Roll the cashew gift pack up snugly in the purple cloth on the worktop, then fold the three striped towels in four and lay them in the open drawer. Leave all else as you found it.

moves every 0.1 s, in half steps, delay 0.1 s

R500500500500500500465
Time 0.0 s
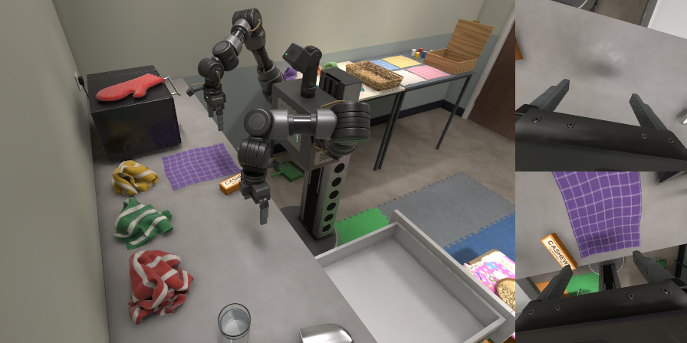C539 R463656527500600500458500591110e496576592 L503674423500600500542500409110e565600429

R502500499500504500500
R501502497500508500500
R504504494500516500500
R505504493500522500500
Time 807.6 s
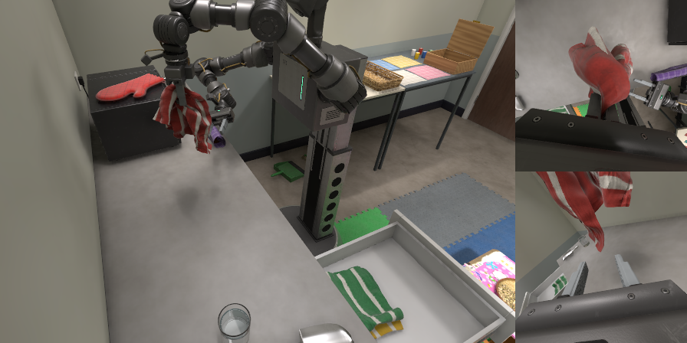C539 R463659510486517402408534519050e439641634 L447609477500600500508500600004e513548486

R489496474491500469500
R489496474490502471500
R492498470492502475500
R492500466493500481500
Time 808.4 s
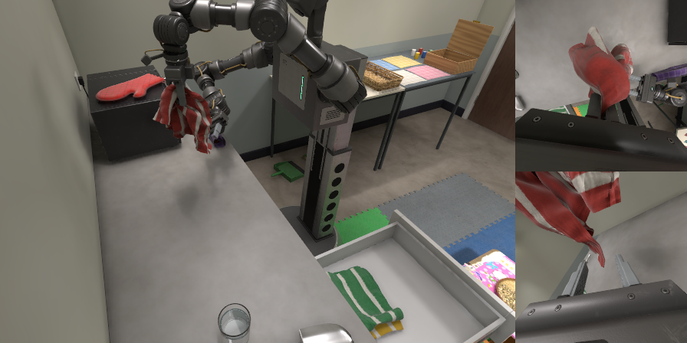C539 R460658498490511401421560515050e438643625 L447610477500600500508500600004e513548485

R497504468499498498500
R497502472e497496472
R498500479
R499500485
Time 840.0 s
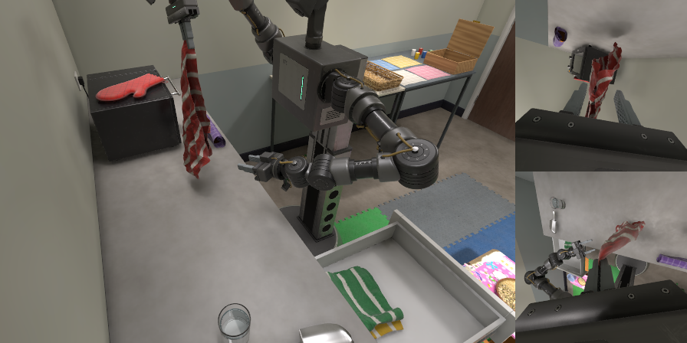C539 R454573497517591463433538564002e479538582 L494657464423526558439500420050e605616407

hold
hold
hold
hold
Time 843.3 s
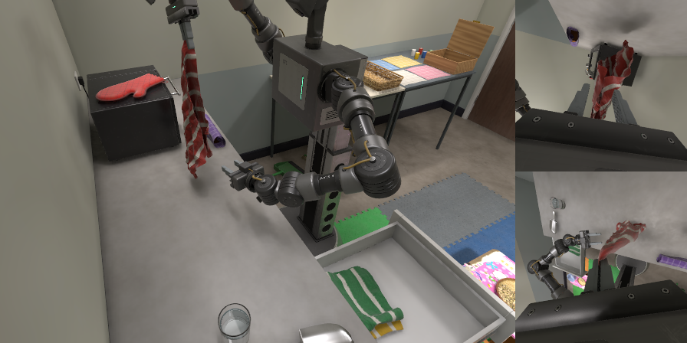C539 R454573497517591463433538564002e479538582 L479664468441516579420500440042e580622405

L466514521504516504500e436516509
L469512531504512503500e443514510
L472510538504508503500e450516511
L475508539504506503500
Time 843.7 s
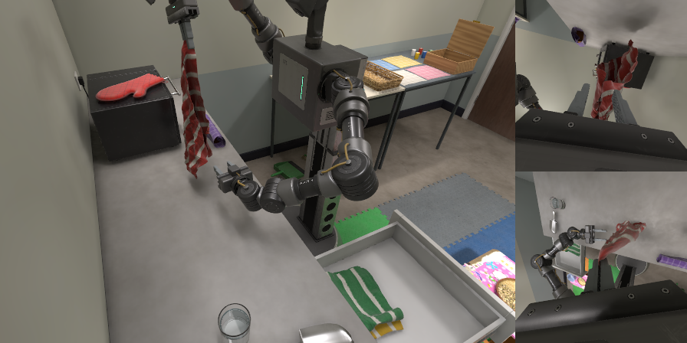C539 R454573497517591463433538564002e479538582 L472667472451512586413500450042e567626407

L480506537503506501500
L483504529503504501500
L486504522503504501500
L490504516
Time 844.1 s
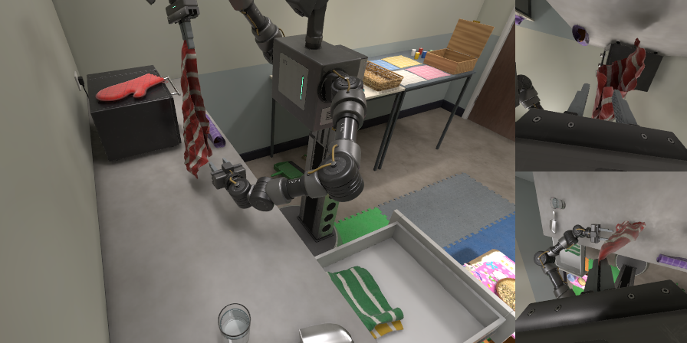C539 R454573497517591463433538564002e479538582 L468668479454509588411500454042e559629409

hold
L499500503
hold
hold
hold
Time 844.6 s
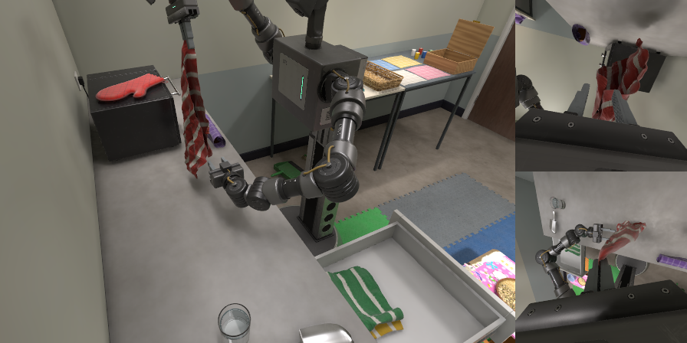C539 R454573497517591463433538564002e479538582 L467669482455508589411500455042e557630410

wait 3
L499500503500502500500
L496502506
L495504512503504501500
L493506517504504503500
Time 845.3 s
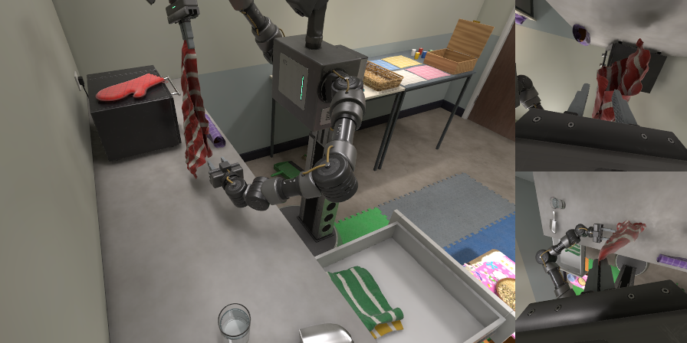C539 R454573497517591463433538564002e479538582 L466669482456508589410500456042e557630410

L490506521504504503500
L489504523503502501500
L488504526503502501500
L488502526
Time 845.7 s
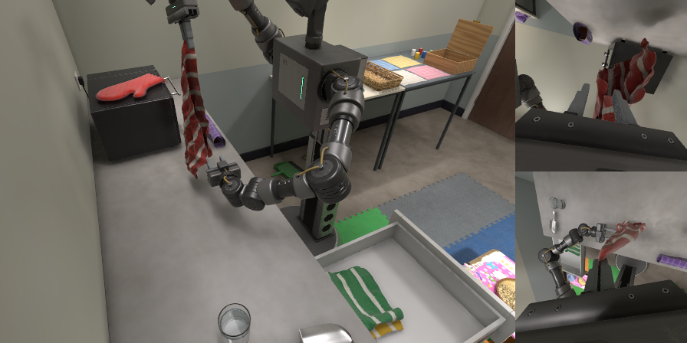C539 R454573497517591463433538564002e479538582 L464670486458505591409500458042e553633411

L488502526
L488500526
L488500526
L490500525e481498507
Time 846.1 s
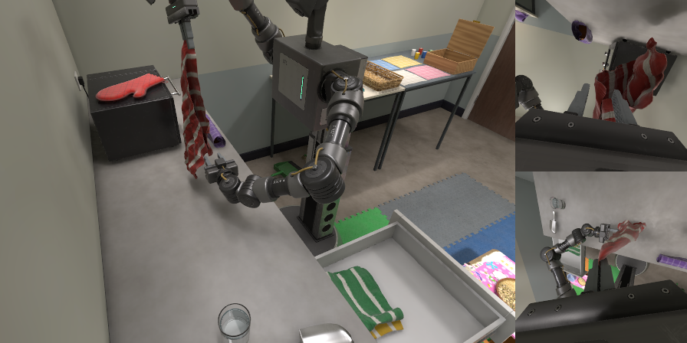C539 R454573497517591463433538564002e479538582 L462671491458505591409500458042e550635413

L491500522
L491500518
L494500514
L496500511
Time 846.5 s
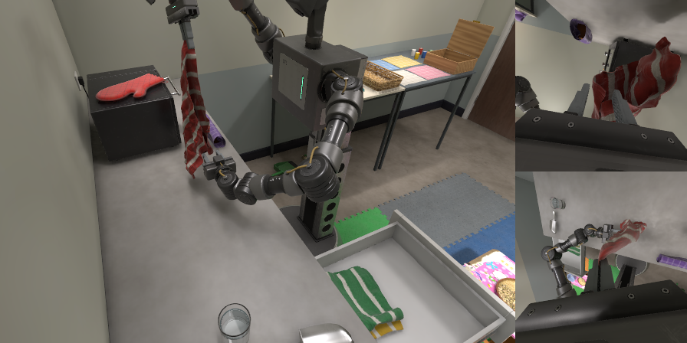C539 R454573497517591463433538564002e479538582 L460671496458505591409500458042e546635415

L498500505
hold
hold
L501500502
L502500504
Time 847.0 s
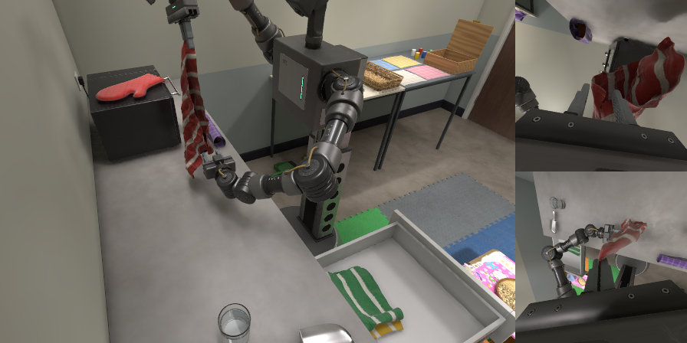C539 R454573497517591463433538564002e479538582 L459671497458505591409500458042e545635415

L504500507
L504502509
L504502512
L503500514
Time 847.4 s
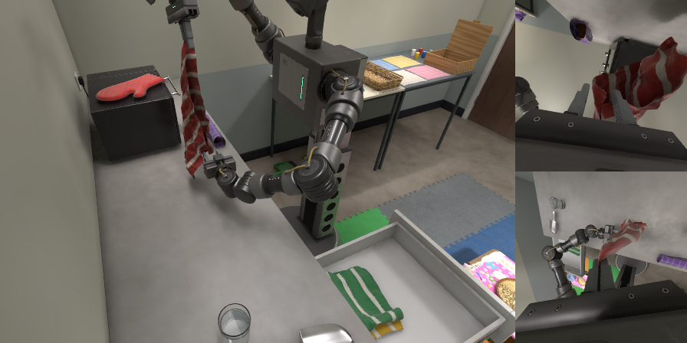C539 R454573497517591463433538564002e479538582 L460671498458505591409500458042e545635415

L499500516
L496500515
L495500513
L496500511
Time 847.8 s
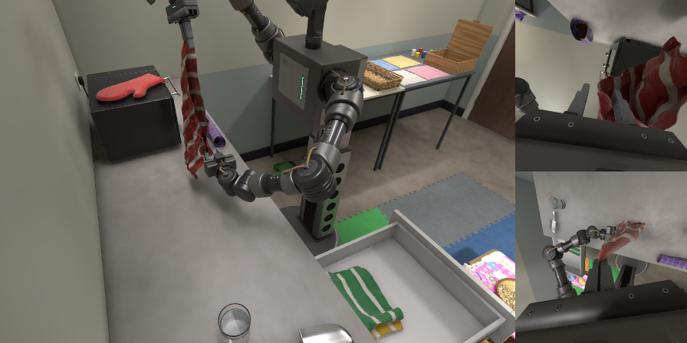C539 R454573497517591463433538564002e479538582 L460671500458505591409500458042e544636416

L497500508
L498500505
hold
hold
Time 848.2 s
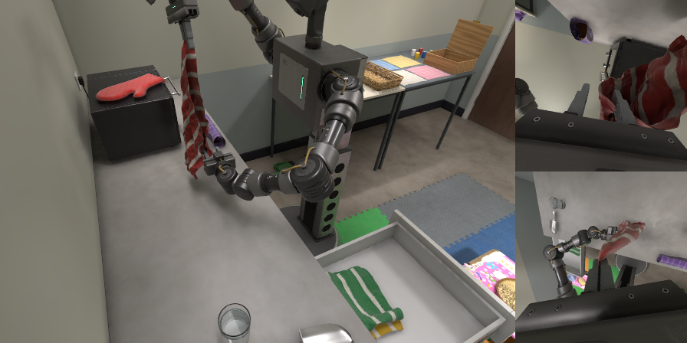C539 R454573497517591463433538564002e479538582 L459671502458505591409500458042e543636416

hold
hold
hold
hold
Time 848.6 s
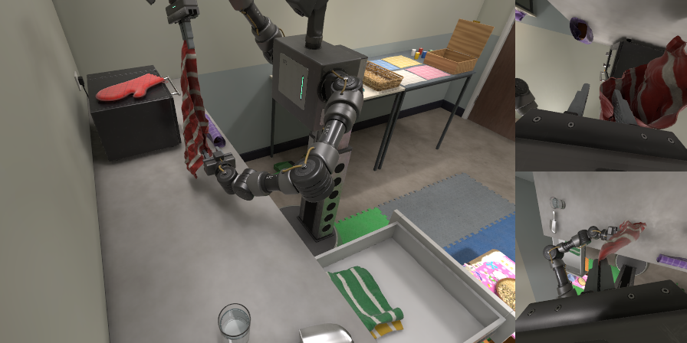C539 R454573497517591463433538564002e479538582 L459671502458505591409500458042e543636416

L503498496500502500480
L505498491
L507498488500504500500
L510498484500506500500
L508498485500506500500
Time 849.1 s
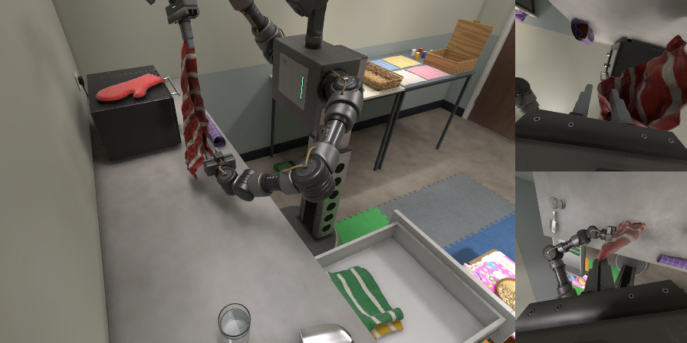C539 R454573497517591463433539564002e479538582 L460671501460505591409500460025e544636416

L508500489500506500500
L504500496
hold
hold
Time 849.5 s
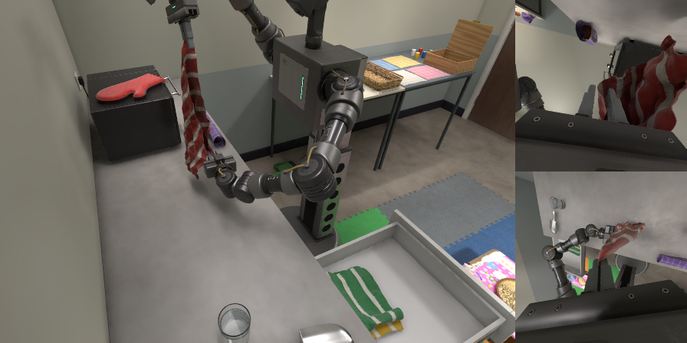C539 R454573497517591463433538564002e479538582 L461671498463505593407500463022e544635415

hold
hold
hold
hold
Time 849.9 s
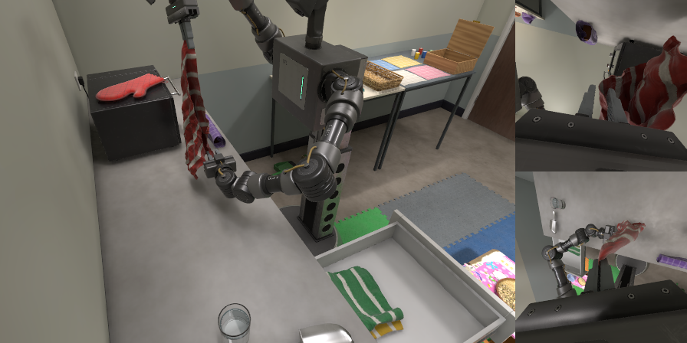C539 R454573497517591463433538564002e479538582 L461671498463505593407500463022e544635415

hold
hold
hold
hold
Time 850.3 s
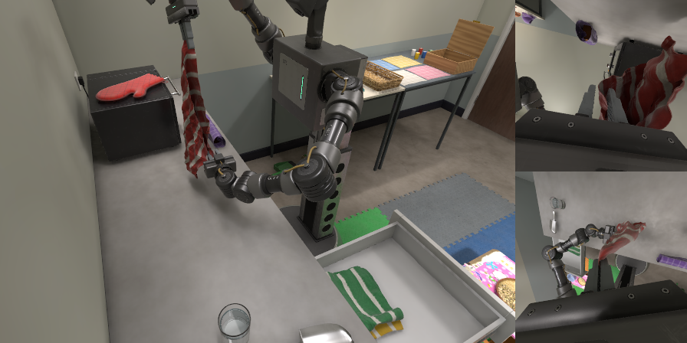C539 R454573497517591463433538564002e479538582 L461671498463505593407500463022e544635415

hold
hold
hold
hold
hold
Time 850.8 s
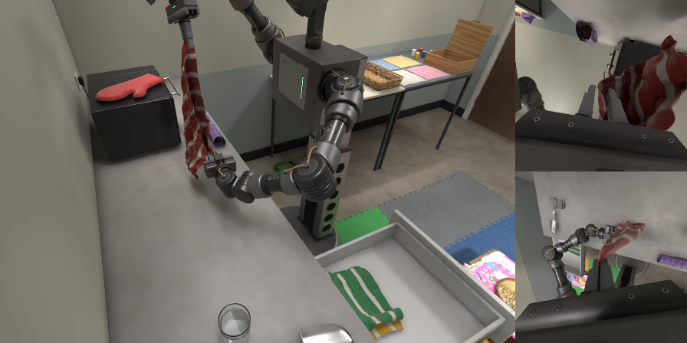C539 R454573497517591463433538564002e479538582 L461671498463505593407500463022e544635415

hold
L500500500500500500492
hold
hold
L500500500500500500495
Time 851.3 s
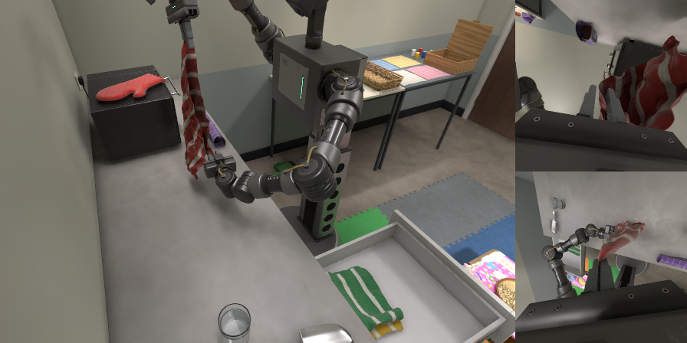C539 R454573497517591463433538564002e479538582 L461671498463505593407500463014e544635415

hold
L500500500500500500497
hold
L501498502500500500497
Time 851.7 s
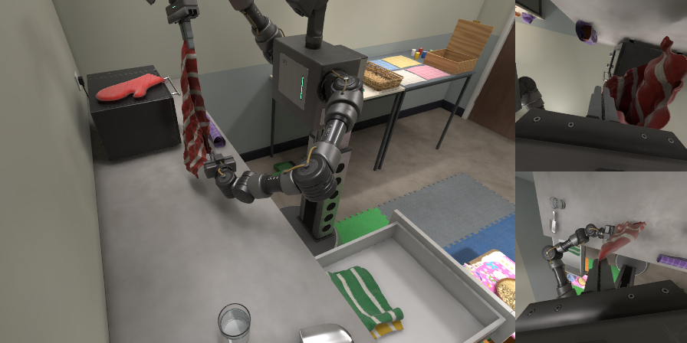C539 R454573497517591463433538564002e479538582 L461671498463505593407500463002e544635416

hold
hold
L500500500
hold
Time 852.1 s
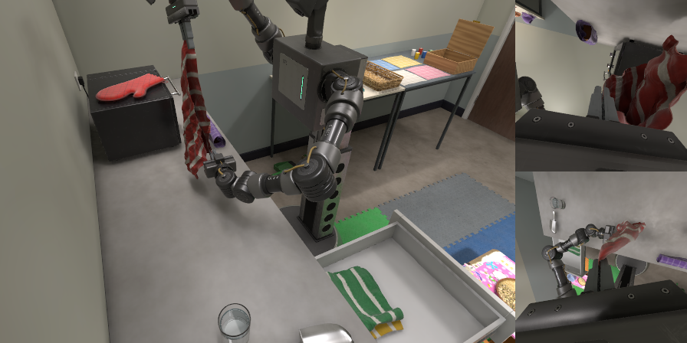C539 R454573497517591463433538564002e479538582 L461671498463505593407500463002e544635415

hold
hold
hold
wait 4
R499500503500504500500 L502498499497500499500
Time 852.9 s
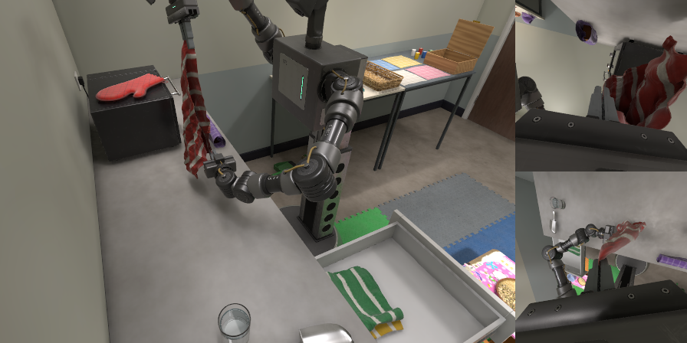C539 R454573497517591463433538564002e479538582 L461671498463505593407500463002e544635415

R500500504501508497500 L503496496
R500500504504516494500 L504494494497500499500
R500500504505520491500 L505494493497500499500
R500500504505526488500 L506492490496500497500
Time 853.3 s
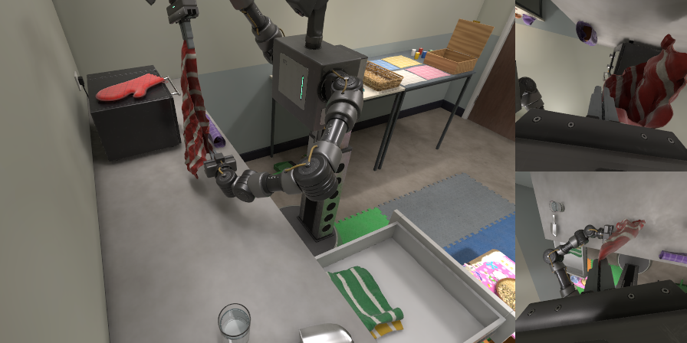C539 R454573498517591463440539569002e480537583 L462670498463506593407500463002e545634415

R499500507505532488500 L509490487495500498500
R499502507507536488500 L509488487495500498500
R500500509506536486500 L509486487495498498500
R501500506506536486500 L509488487495498498500
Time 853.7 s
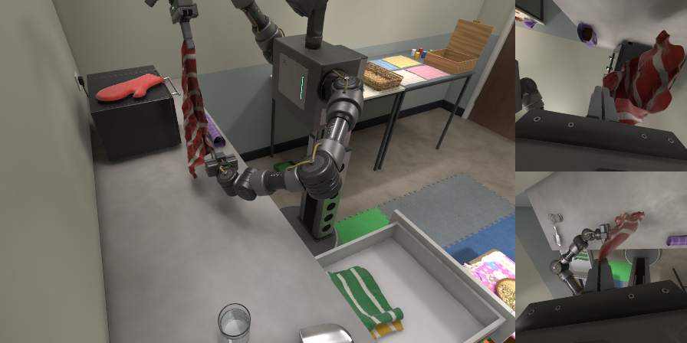C539 R453574499517591463460540582002e481536585 L463668495463510592407500463002e547631413

R499500507506536486500 L507488488495500498500
R499502507506536486500 L507488488495500498500
R497502508506536486500 L509490487494500496500
R499500507506534486500 L510490488495500498500e512476492
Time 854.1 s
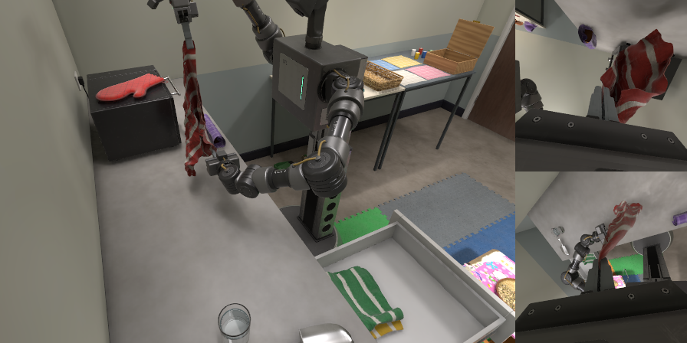C539 R453574500517591463485539591002e481535587 L465666492462514592408500462002e550627411

R499500507506534486500 L508488489495500498500e508478494
R499500507507534488500 L507488488495500498500e510476493
R499502507507536488500 L509488487495500498500
R501502506506536486500 L509488487495500498500
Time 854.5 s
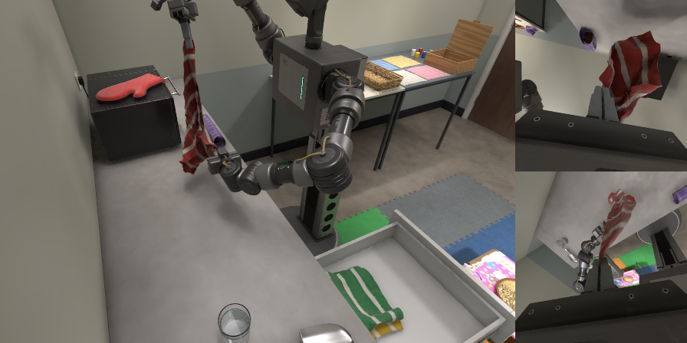C539 R453574502517591463511535593002e482534588 L466663490462518591408500462002e552623410

R501502506506536486500 L511490486494498496500
R500502509506534486500 L508488485494498496500
R500502509506534486500 L511490486494498496500
R500502509506536486500 L511488486492500497500
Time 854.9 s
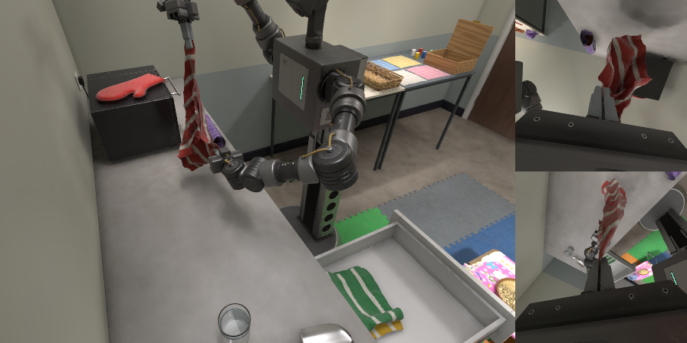C539 R453575503517591463537529588002e482533590 L468661487462522590408500461002e555619409

R499502507506536486500 L511488486492500497500
R499502507506536486500 L510488484492500497500
R501502506506534486500 L513490485494498496500
R502502508507534488500 L513488485492498497500
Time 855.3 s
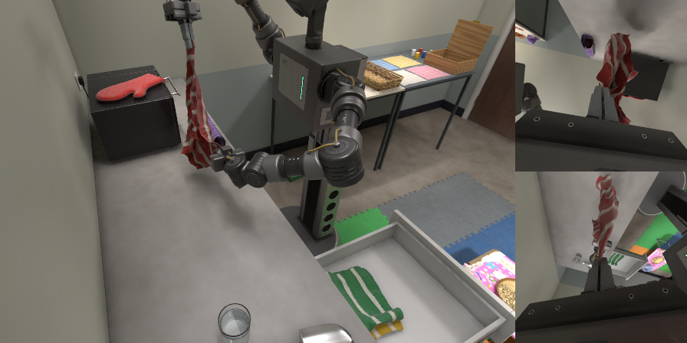C539 R453575504517591463557521579002e482533592 L470659484462527588408500461002e558615408

R502502508507534488500 L512488483491498495500
R502502508506536486500 L510488484491500495500
R500502509506536486500 L511490486494500496500
R500504509506534486500 L511488486494498496500
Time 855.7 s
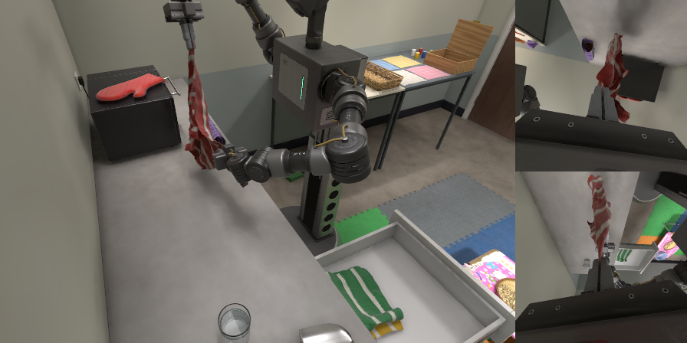C539 R453576506517591463578510561002e482532593 L473657480462534586409500460002e561611407

R499504507506534486500 L510488484492498497500
R501502506506536486500 L510488484492498497500
R501502506506536486500 L513490485491500495500
R500502509507536488500 L513488485491500495500
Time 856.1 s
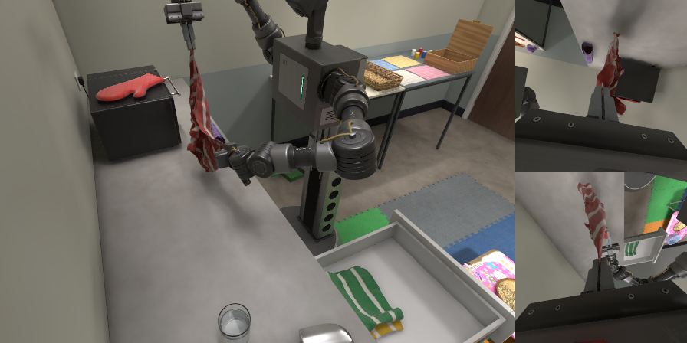C539 R453577507517591463590501544002e482532595 L475655478462538584409500459002e564608406

R501504511507536488500 L511486486492500497500
R503504510506536486500 L509486487491500495500
R503506510506534486500 L511488486491500495500
R503506510509534487500 L511488486491500495500
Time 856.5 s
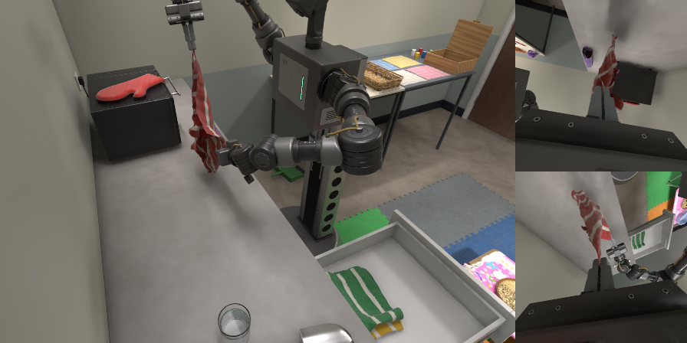C539 R453577509517591463598489517002e482531596 L477652474463545581409500458002e567604406

R503506510509534487500 L509488487491500495500e509476500
R503506510507536488500 L509486487489500496500e509472500
R503506510505534488500 L509488487489500496500e509474500
R502502508505522491500 L507492492494500496500
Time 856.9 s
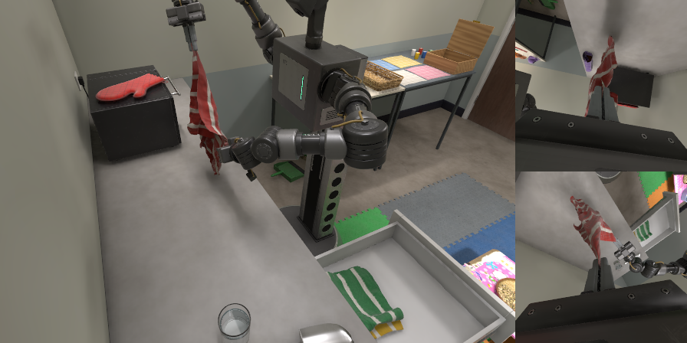C539 R453579511516592464598480493002e481531598 L479650471464551578409500458002e569599406

L503496496
hold
hold
L500500500
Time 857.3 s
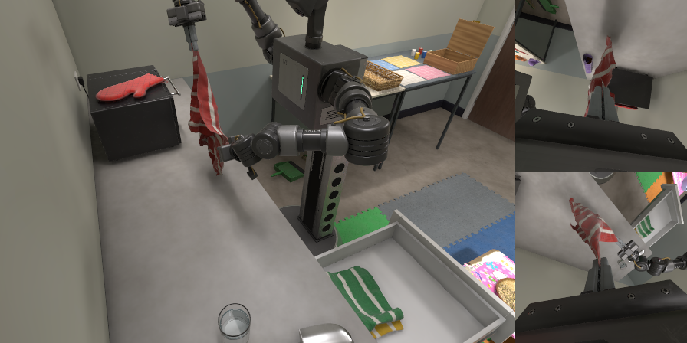C539 R454579511516592464596477486002e481531598 L480649470465553577409500458002e569598406

R501500502500502500500
R501502506503512496500 L504496498497498499500
R502504508505524491500 L507490492492498497500
R503506510505532488500 L511488486489500496500
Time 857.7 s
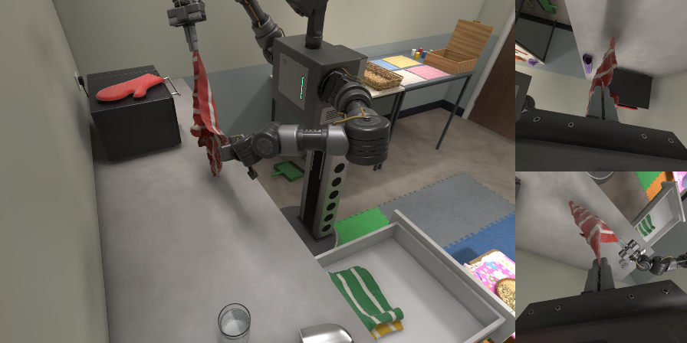C539 R454579512516592465595476481002e481531598 L480649470465554576409500458002e569597406

R503506510507536488500 L511486486489502496500
R504504512509536487500 L511486486491500495500
R504506512509534487500 L511488486490500494500
R503506510507534488500 L511488486490500494500
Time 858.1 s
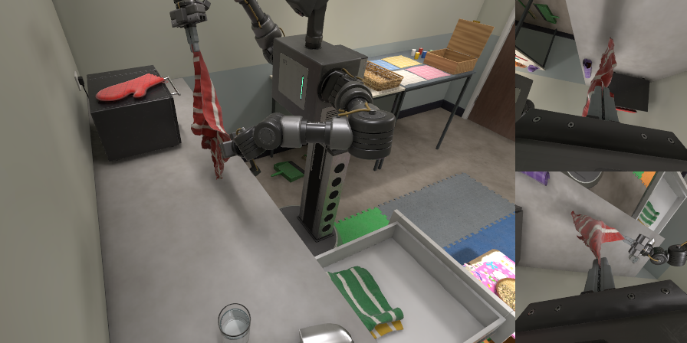C539 R454581514516592465585469457002e480531600 L482646467466560572409500458002e571594407

R503506510507536488500 L509486487488500495500
R504508512507536488500 L509484487489500496500
R504510512507536488500 L512484488489500496500
R504512512507536488500 L512484488490500494500
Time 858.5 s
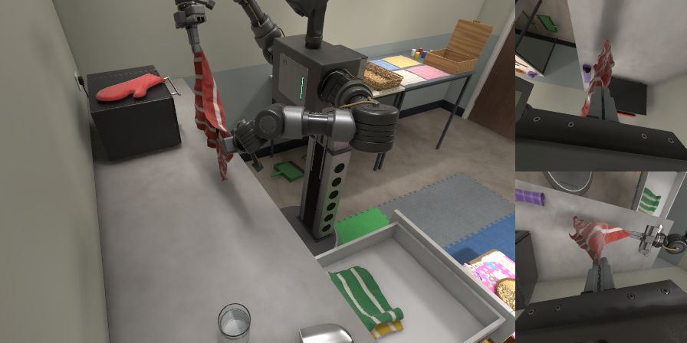C539 R455582516515593466569465437002e479532601 L484643464469567568409500458002e572590408

R504514512508536489500 L512482488488500495500
R504516512508536489500 L512482488488500495500
R504518512508536489500 L512480488488500495500
R504516513508536489500 L512480488488500495500
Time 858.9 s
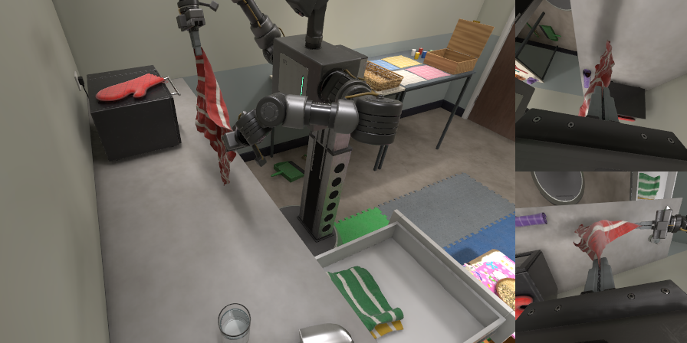C539 R455585518514593467548464420002e477533603 L487640461471573562409500458002e572586409

R504516513508534489500 L512480488488500495500
R504516513508534489500 L512482488488500495500
R505518511508536489500 L512480488488500495500e501470511
R505518511508536489500 L512482488488500495500e502468513
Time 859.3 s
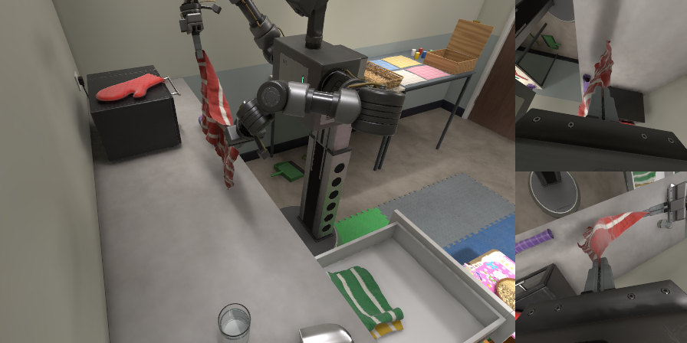C539 R456589520513594469525466409002e474534605 L489636459474578556409500458002e573581410

R505516511508536489500 L512480488488500495500
R504516513508536489500 L512480488488500495500
R504516513508536489500 L513480487488500495500
R504518512508536489500 L513480487488500495500
